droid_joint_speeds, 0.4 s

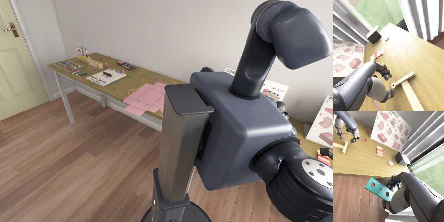R joints 88 49 -106 118 43 -60 75, 517 -149 133, 0 0 -100, 98 19 0, 32, tips 14 24 124, 23 71 125, 6 71 125, -10 41 59, -21 40 54. L joints 59 38 -72 73 78 -45 -17, 636 181 43, 0 0 -100, -71 70 0, 30, tips 14 -24 124, 24 -69 125, 6 -70 125, -10 -40 66, -22 -39 59. Torso joints 727. Base. Camera -258 -329 723, 23 77 -59, 97 -23 8

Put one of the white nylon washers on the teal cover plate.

[0.00, 0.00, 0.00, 0.00, 0.00, 0.00, 0.00, 0.82, 0.003, 0.000, 0.000, 0.000, 0.000, 0.000, 0.000, 0.000, 0.000, 0.000, 0.000, 0.000, 0.000, 0.000, 0.000, -0.07, -0.06, 0.01, -0.12, 0.03, 0.07, -0.12, 0.69, 0.000, 0.000, 0.000, 0.000, 0.000, 0.000, 0.000, 0.000, 0.000, 0.000, 0.000, 0.000, 0.000, 0.000, 0.000, 0.000, 0.000, 0.000, 0.000]
